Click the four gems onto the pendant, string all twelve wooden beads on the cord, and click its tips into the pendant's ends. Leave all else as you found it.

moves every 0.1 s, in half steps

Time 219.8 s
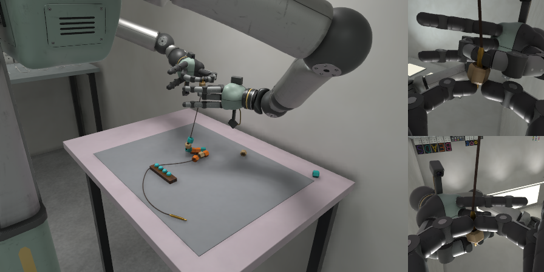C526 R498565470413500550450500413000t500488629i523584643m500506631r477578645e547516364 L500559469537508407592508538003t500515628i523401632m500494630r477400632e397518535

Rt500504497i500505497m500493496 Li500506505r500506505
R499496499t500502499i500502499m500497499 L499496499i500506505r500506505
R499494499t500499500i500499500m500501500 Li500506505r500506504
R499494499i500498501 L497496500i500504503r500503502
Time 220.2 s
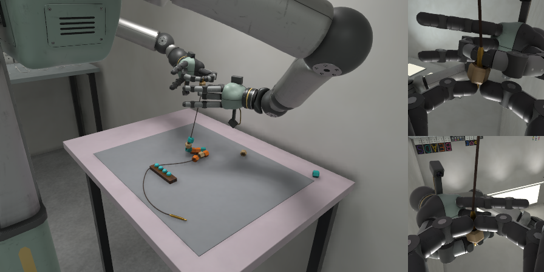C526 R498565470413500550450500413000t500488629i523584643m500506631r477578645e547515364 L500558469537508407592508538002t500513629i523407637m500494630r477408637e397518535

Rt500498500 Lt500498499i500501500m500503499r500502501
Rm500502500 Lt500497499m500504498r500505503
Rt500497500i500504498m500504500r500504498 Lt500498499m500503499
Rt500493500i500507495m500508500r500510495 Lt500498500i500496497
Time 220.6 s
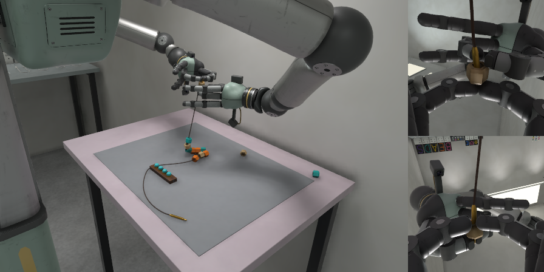C526 R498564470413500550450500413006t500486629i523586642m500509631r477580644e547515364 L500558469537508407592508538000t500512628i523412640m500496629r477412640e397518535

Rt500489500i500511493m500511500r500514492 Li500495496
Rt500486500i500509493m500511500r500513491 Lm500502499
Rt500489499i500511492r500512492
Rt500497500i500509493r500510492 Li500494496
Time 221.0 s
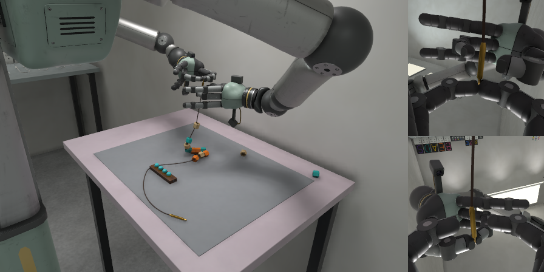C526 R498564470413500550450500413030t500473629i523598633m500520631r477597634e547515364 L500558469537508407592508538000t500511628i523411640m500496629r477413640e397518535

Rt500503500r500507494 Lt500498499r500499500
Rt500505500r500504496 Lm500503499
Ri500501499r500503498 Lt500498499i500499499m500504499r500501501
Lt500497499i500501501m500505498r500501500
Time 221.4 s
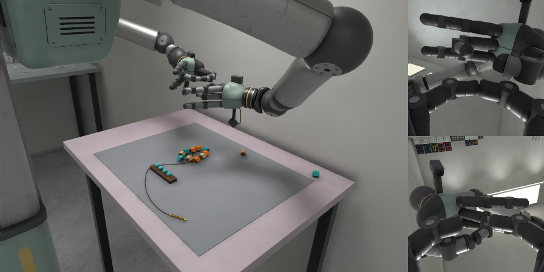C526 R498564470413500550450500413026t500477629i523602630m500521631r477603629e547515364 L500558469537508407592508538000t500511628i523407637m500497630r477412640e397518535

Li500502502r500501500
Ri500502498 Lt500496498i500504503m500505497r500502501
Lt500496498i500503502m500506497r500506503
Lt500498499i500503502m500503499r500507504
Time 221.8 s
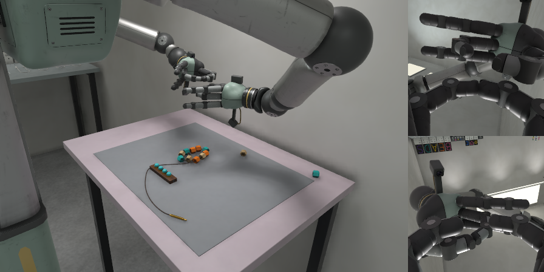C526 R498564470413500550450500413026t500478629i523601631m500521631r477603629e547515364 L500558469537508407592508538000t500510628i523411640m500497630r477416642e397518535

R502498496t500498500m500502500 L497498503t500499500i500499499m500502500r500503502
R516500485t500494500m500506500 L487496525t500502500i500496497m500497500r500495497
R531504475499500493500t500491500m500509499 L473498551t500506500i500491494m500490500r500487492
R530516468497498470500t500489502m500511502 L454510574501500504500t500508500i500485488m500487500r500487491
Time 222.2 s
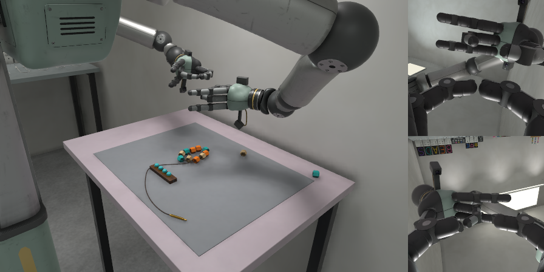C526 R503566466414505550450502413038t500472629i523601631m500527631r477603629e547514362 L496558477537509408592509538005t500513629i523409639m500491630r477410639e394516536

R517528466496494447500t500488507m500511507 L439524579503498516500r500487491
R503532470493490439500t500488511m500511511 L436534563511492542500r500489492
R493532477492486434500t500488514m500511513e517404528 L440542544518486568500e472452517
R485532481491482436500t500488510m500511509 L449538530523480579500
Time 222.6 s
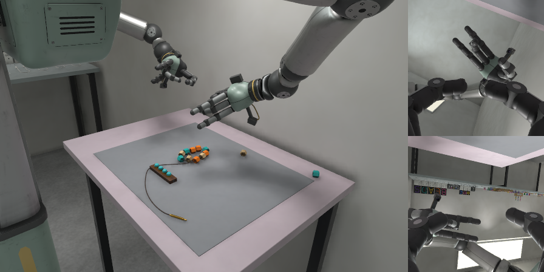C526 R503574460422545542462519409069t500457642i523601631m500543644r477603629e552495364 L483567490537531412580537547018t500518629i523402633m500483631r477399631e386507538

R487530482491480439500t500489505m500509504e506436543 L455534524523474579500i500497498r500498498
R485528484488478441500m500506501e500450548 L459532520523468576500
R485526486486476443500e497454562 L464528516523464573500i500496496
R485528486483474442500e493460576 L464528516525458569500
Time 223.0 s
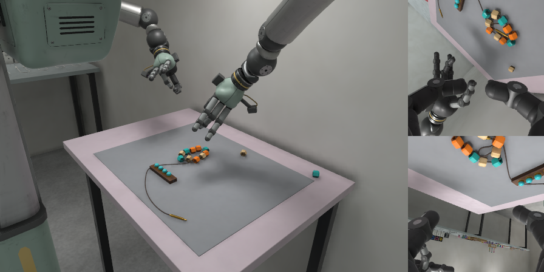C526 R501582457444579525487522403085t500447645i523601631m500550646r477603629e552482374 L474575495530564429535562571018t500519629i523399630m500483631r477399631e381500540

R482530486482470444500 L464528519528450567500i500498498
R481530488480470448500 L464528516529446560500
R482532489477468448500 L464530516531442555500
R485538489474468448500 L462532518533438551500
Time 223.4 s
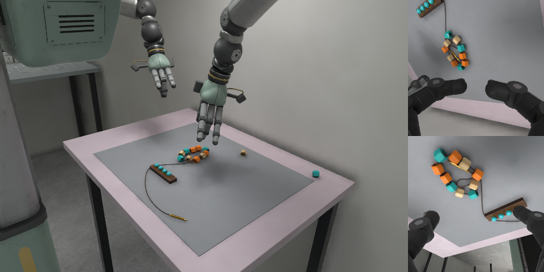C526 R498590454477597501517505402085t500448645i523601631m500550646r477603629e546474397 L466582500520588458475546585018t500519629i523397629m500483631r477399631e380498540

R485544489473468452500 L461534519534436544500
R486550494472470460500 L461534519534438534500
R488556492475474466500 L459534518534440529500e531504502
R492552494487486479500 L461534516527452521500
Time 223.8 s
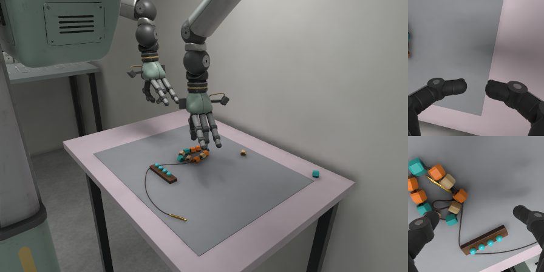C526 R497601452506598481534480408085t500448645i523601631m500550646r477603629e529477425 L457590506509599487431515571018t500519629i523397629m500483631r477399631e385498540

R497540494496496493500 L470526514521464514500
R502522496 L484514503512480508500
L495504497
hold
